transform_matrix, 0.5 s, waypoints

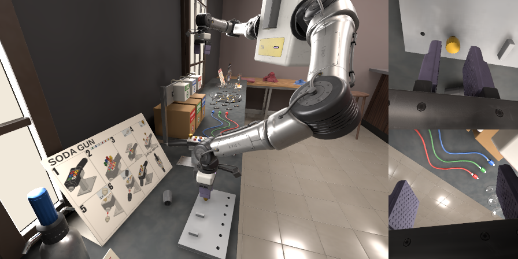R 326 -402 510, 4 3 -100, 47 -88 -1, 94. L 409 331 66, 0 0 -100, 41 91 0, 29. Base. Camera 517 824 549, -11 -90 -42, -99 11 1
right matrix: 0.882 0.470 0.041 0.326 0.469 -0.882 0.033 -0.402 0.052 -0.010 -0.999 0.510; gripper: 0.094
left matrix: -0.910 0.415 0.001 0.409 0.415 0.910 0.000 0.331 -0.001 0.001 -1.000 0.066; gripper: 0.029
base: 0.000 0.000 0.000

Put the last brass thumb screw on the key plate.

right matrix: 0.882 0.470 0.041 0.326 0.469 -0.882 0.032 -0.402 0.051 -0.009 -0.999 0.510
left matrix: -0.909 0.416 0.001 0.410 0.416 0.909 0.000 0.330 -0.001 0.000 -1.000 0.043
